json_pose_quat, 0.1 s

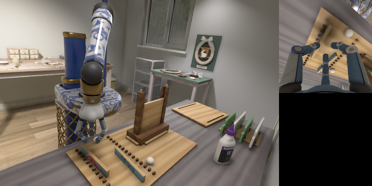R 434 -221 905, -1 0 -100, -1 100 0, 35, tips 0 -26 146, 22 13 146, -22 13 147. Base. Camera 908 -501 1277, -64 71 -31, 71 69 11
{"arm": {"position": [0.434, -0.221, 0.905], "rotation": [0.004, 0.004, -1.000, -0.002], "gripper": 0.035, "thumb": [0.000, -0.026, 0.146], "index": [0.022, 0.013, 0.146], "middle": [-0.022, 0.013, 0.147]}, "base": [0.000, 0.000, 0.000]}

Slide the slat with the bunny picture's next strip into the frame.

{"arm": {"position": [0.434, -0.225, 0.890], "rotation": [0.000, 0.010, -1.000, 0.000], "index": [0.021, 0.013, 0.146]}}
